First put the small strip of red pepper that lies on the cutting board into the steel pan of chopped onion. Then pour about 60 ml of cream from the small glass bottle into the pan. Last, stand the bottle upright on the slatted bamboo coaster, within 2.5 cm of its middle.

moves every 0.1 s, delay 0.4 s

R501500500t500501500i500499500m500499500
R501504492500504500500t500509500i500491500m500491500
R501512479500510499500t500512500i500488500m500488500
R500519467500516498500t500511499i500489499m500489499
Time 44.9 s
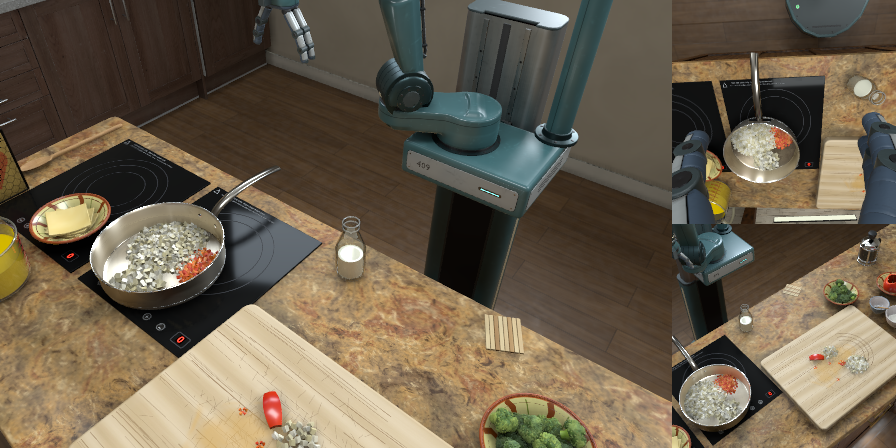C542 R474608494500600500580500439106t500437622i510562623m490562623e525576504

R500524459499520498500t500508499i500490499m500490499
R500527455499522498500t500506500i500489500m500489500
R501527455499522497500t500506500i500490500m500490500
R500527455499523497500t500506500i500495500m500495500
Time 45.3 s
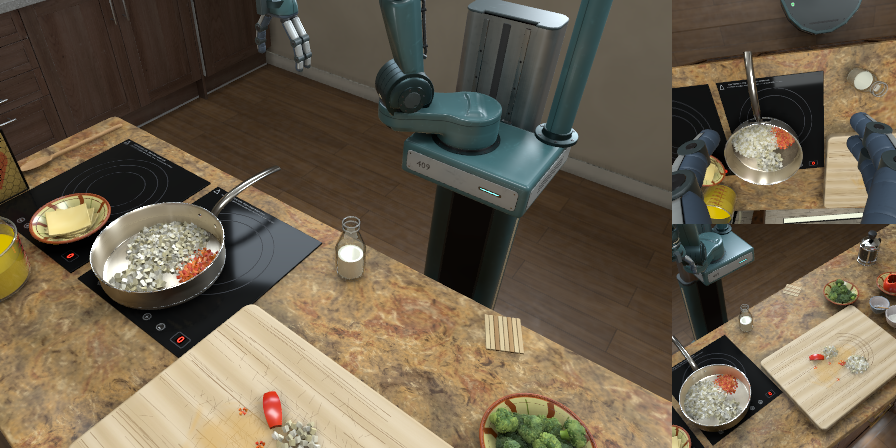C542 R474613486502600500571499429088t500448623i510551624m490551624e525576500

R500527455499523498500t500507500i500496500m500496500
R500527455499523498500t500499500i500497500m500497500
R500527455499523497500t500508500i500489499m500489499
R500527455498523496500t500503500i500499500m500499500
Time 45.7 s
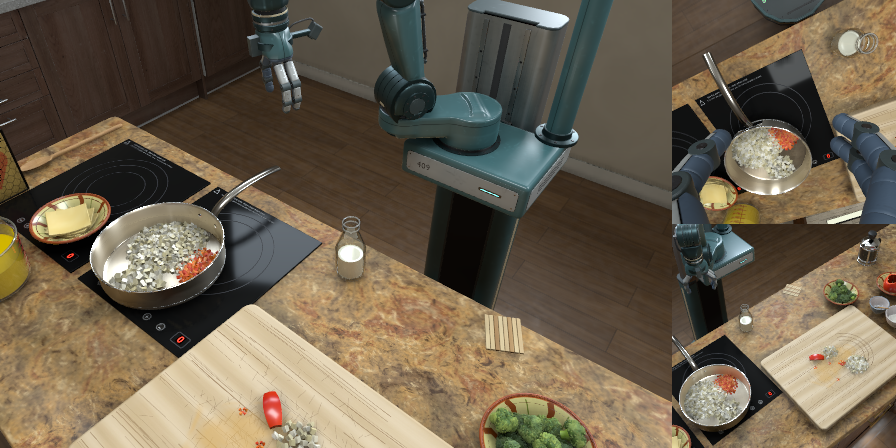C542 R474625467506600498544496410070t500455622i510540623m490540623e523577491

R501527456498523496500t500505500i500498500m500498500
R500527456497523496500t500501500i500504501m500504501
R500527456497523496500t500500499i500503500m500503500
R500527456496523496500t500499500
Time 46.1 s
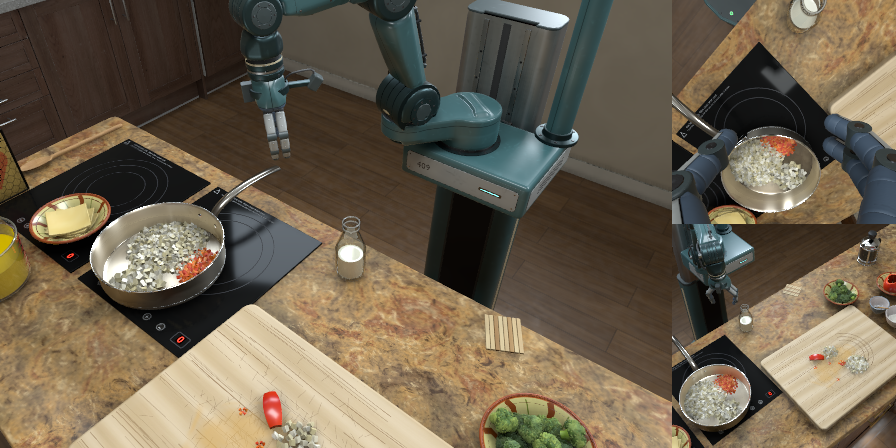C542 R474637447509599495511494401058t500461622i510533623m490533623e518579480

R500527456496523495500
R500527456495523495500
R500527457495523495500
R500527457495523495500
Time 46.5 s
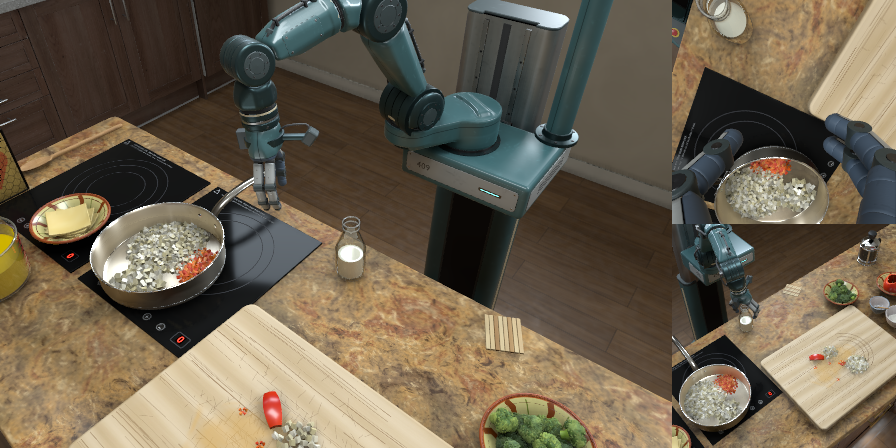C542 R474649427513598488477491403061t500462622i510537623m490537623e513584468

R500527456495522496500
R500526456495521496500
R500525456495520496500
R500525455494519497500
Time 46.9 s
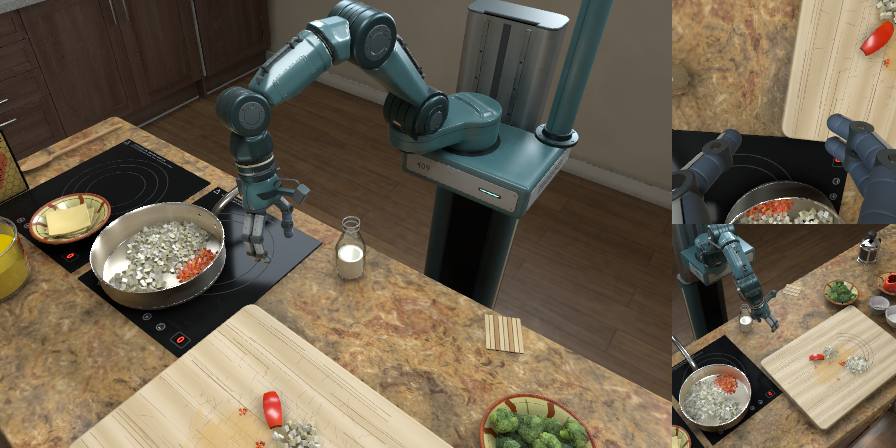C542 R474661408515596477445489417062t500461622i510537623m490537623e508591457

R500525455494519497500
R500524457494517497500
R500522460494515498500
R499517467494513499500
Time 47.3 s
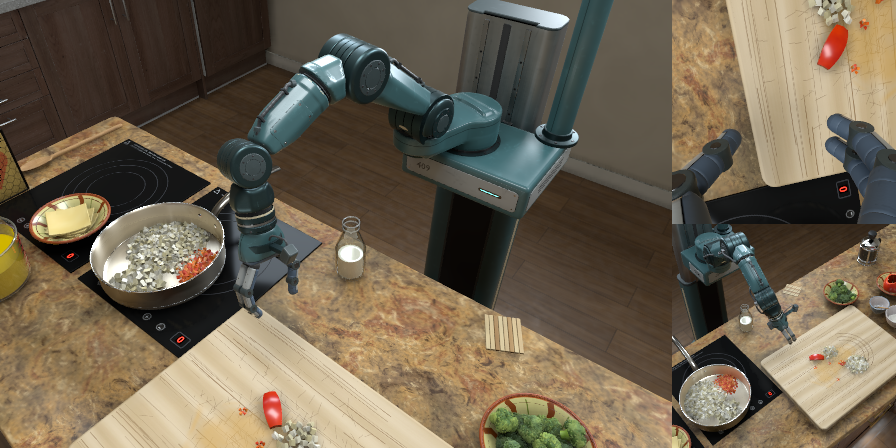C542 R475673388513593467423488438062t500461622i510537623m490537623e506600446

R499512476496510499500
R500507486497506500500
R500503495
hold
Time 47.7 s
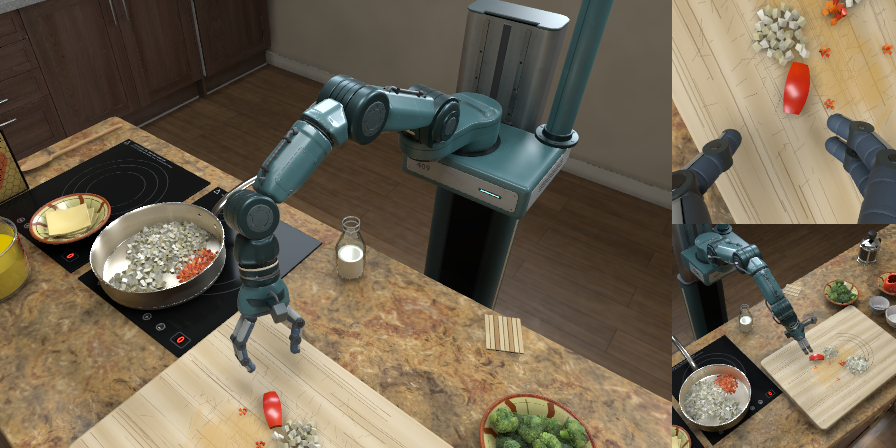C542 R475682371508590457410488458062t500461622i510537623m490537623e507611436

hold
R500499502
hold
hold
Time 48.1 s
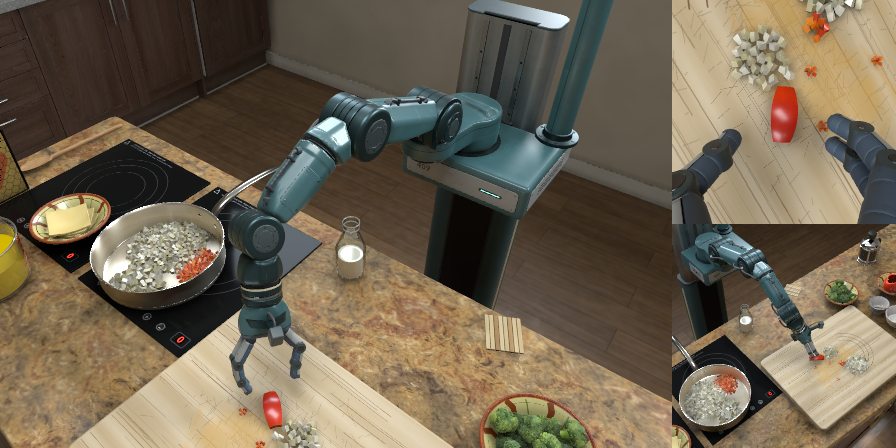C542 R475684366506589455408487463062t500461622i510537623m490537623e507615434

R501498503
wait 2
R500499502
hold
R500501501t500505500i500495500m500495500
R501509496500501500500t500510500
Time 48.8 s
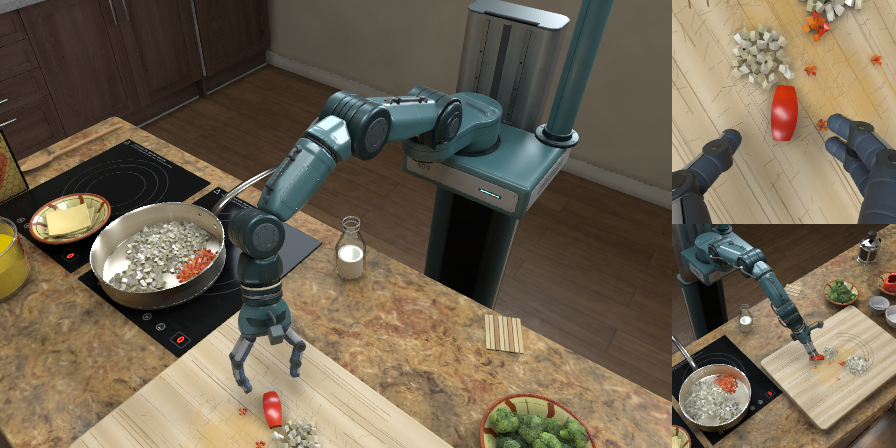C542 R475684367506589455408487463062t500461622i510537623m490537623e507614434

R502518492t500505500i500495500m500495500
R503523491500501500500t500505500i500495500m500495500
R502522492t500503500i500495500m500495500
R501518495499501500500t500504499i500498500m500498500
R501513498t500507499i500496500m500496500
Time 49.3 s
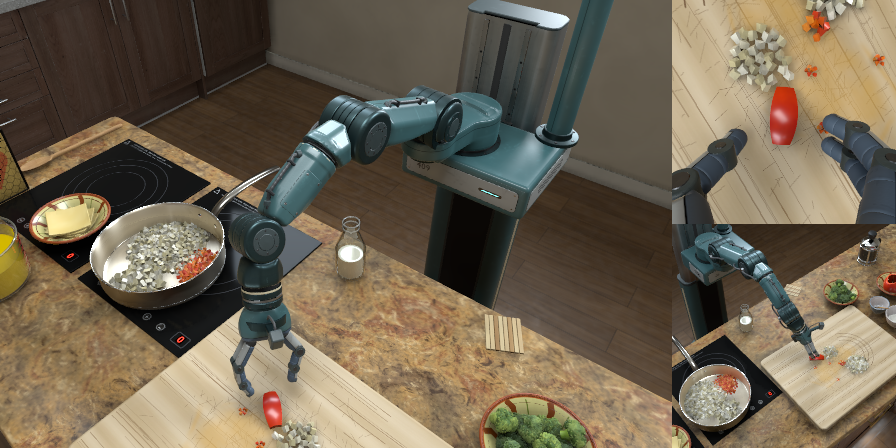C542 R475688365506589455408487464051t500468622i510533623m490533623e507618432

R501507500t500502500i500498500m500498500
Rt500499500
Rt500497501
hold
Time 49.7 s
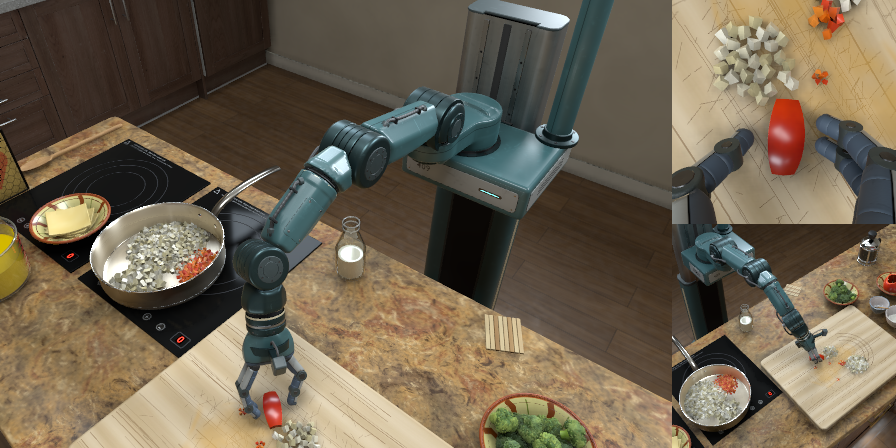C542 R476696361505589454407488465043t500472622i510529623m490529623e507625430

Rt500503501i500495500m500495500
Rt500504501
Ri500495500m500495500
R499502501t500505500i500495500m500495500
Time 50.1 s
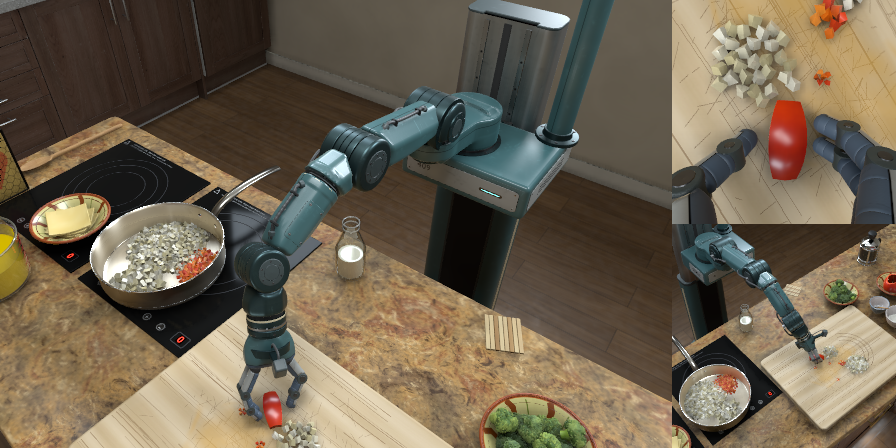C542 R476696361505589454407488465041t500473622i510528623m490528623e507626429

Rt500505500i500495500m500495500
Rt500505500i500495500m500495500
Rt500505500i500495500m500495500
Rt500505500i500495500m500495500
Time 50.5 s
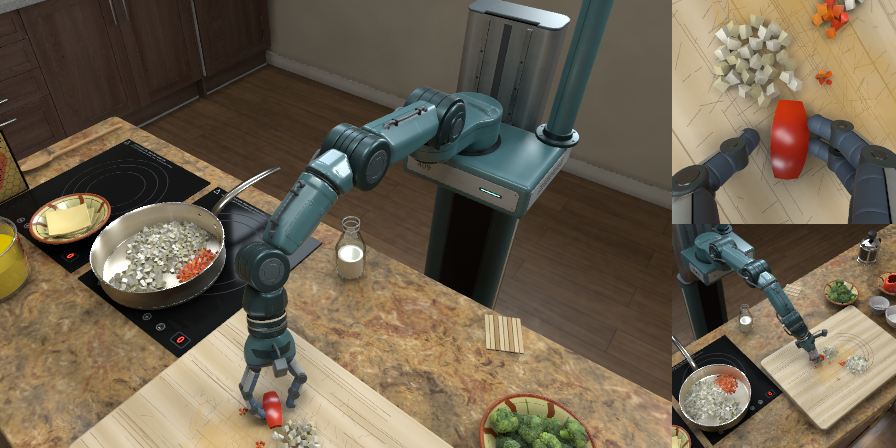C542 R476696362506589454407488465033t500475622i510522623m490522623e507626429

Rt500505500i500495500m500495500
Rt500501500i500497500m500500499
Rt500504499i500498499m500497499
Rt500507497i500496498m500495498
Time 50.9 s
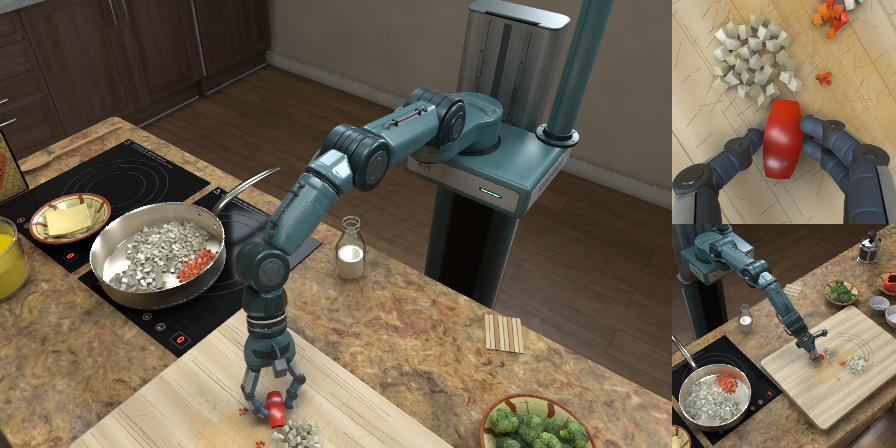C542 R476696362506589454407488465024t500478623i510516623m490517624e507627429

R499500501t500507498
R499492501t500507498
R499482501
R501475502t500505499i500498500
R501476503t500504499i500499500m500496499
R501485503
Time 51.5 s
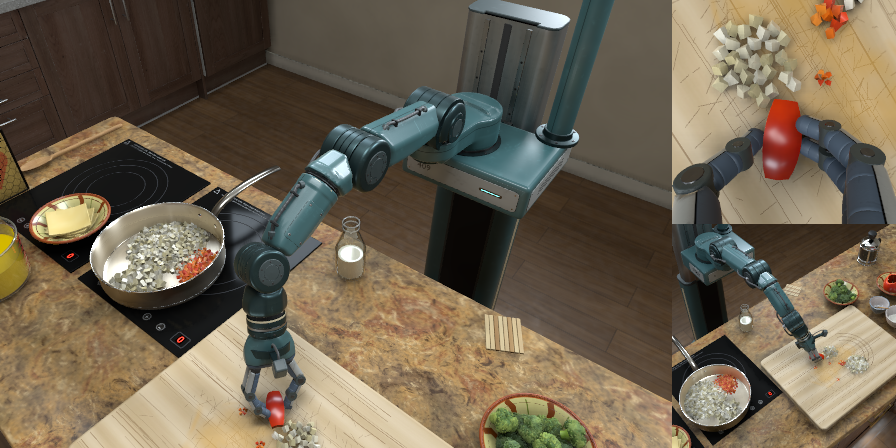C542 R476696361505589455407488465022t500480622i510515623m490516623e507626429

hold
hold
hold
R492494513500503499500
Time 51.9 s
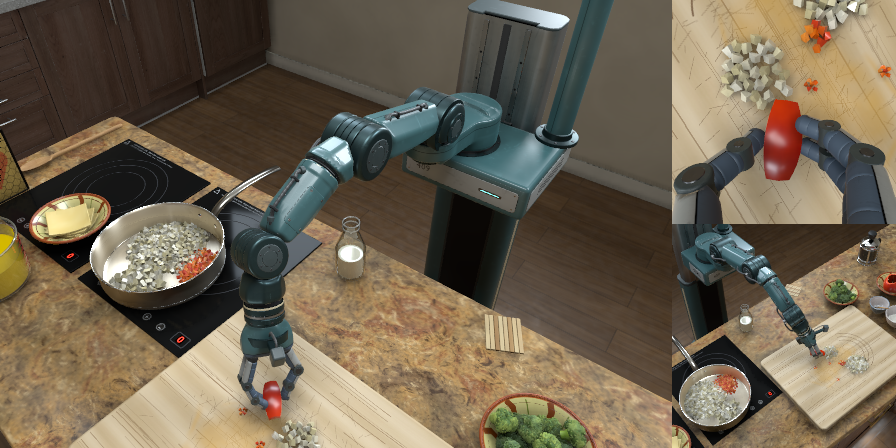C542 R475687361505589454407487465022t500480622i510515623m490517623e508620430

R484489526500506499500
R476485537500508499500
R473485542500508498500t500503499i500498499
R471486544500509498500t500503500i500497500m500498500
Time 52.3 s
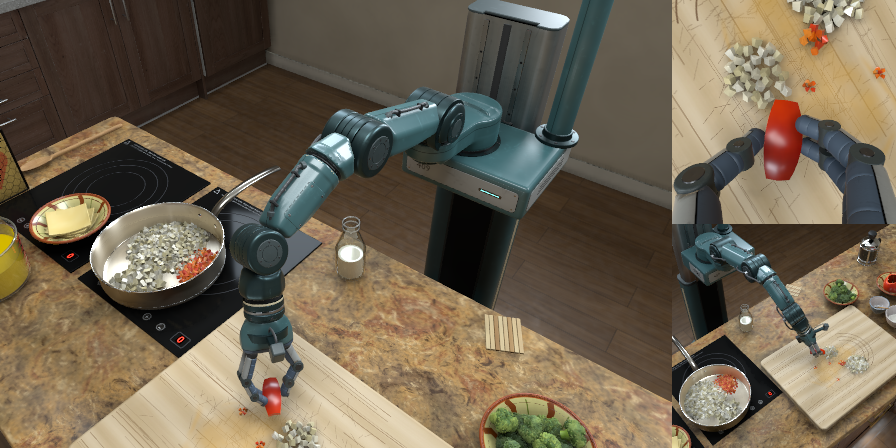C542 R475687362505589455407488465022t500480622i510515623m490517623e507619431

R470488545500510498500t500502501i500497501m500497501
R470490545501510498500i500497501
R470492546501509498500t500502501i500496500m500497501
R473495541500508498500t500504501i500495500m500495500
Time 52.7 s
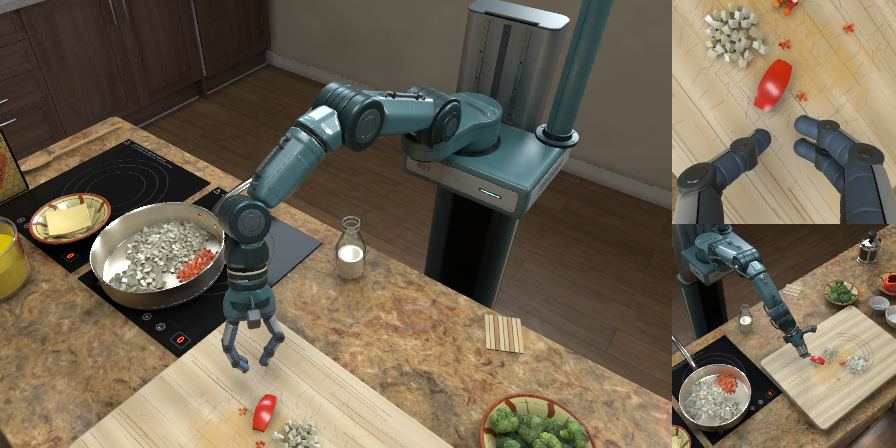C542 R464681377502589454403490476015t500484621i510513622m490513622e502609442

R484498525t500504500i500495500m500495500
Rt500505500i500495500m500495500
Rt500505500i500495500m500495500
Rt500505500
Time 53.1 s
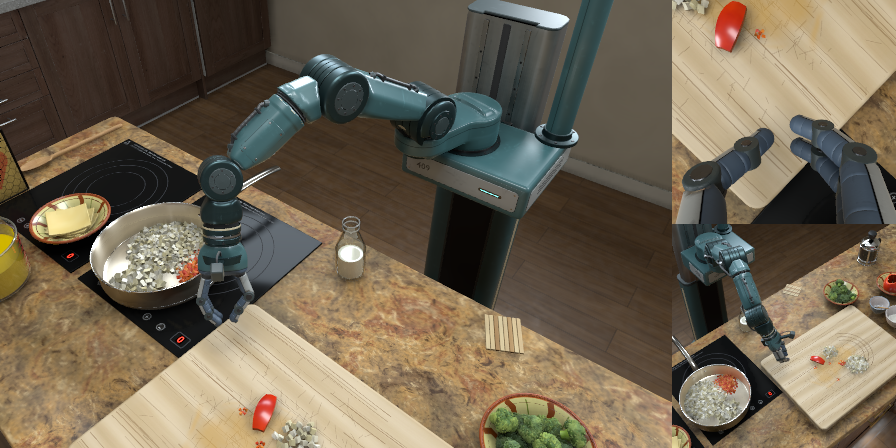C542 R451677395498589455401493490009t500486622i510510623m490510623e496606452

R505500496500501500500t500493500i500510500m500510500
R512502485501503500500t500483500i500518500m500518500
R520504472502504501500t500476500i500524500m500524500
R527506462503505501500t500481500i500521500m500521500
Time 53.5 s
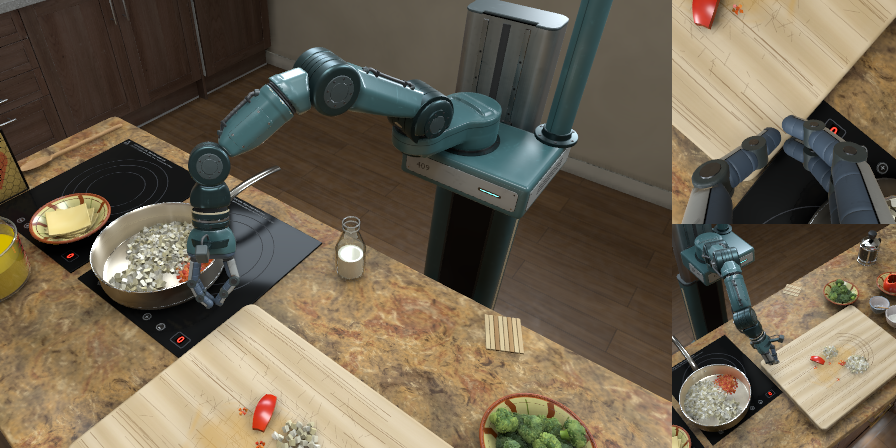C542 R448677399497589455400493493000t500492622i510504623m490504623e496606453

R530507458503506501500
R531508457502506501500
R530507459502506501500
R527506462503506501500i500501500m500501500
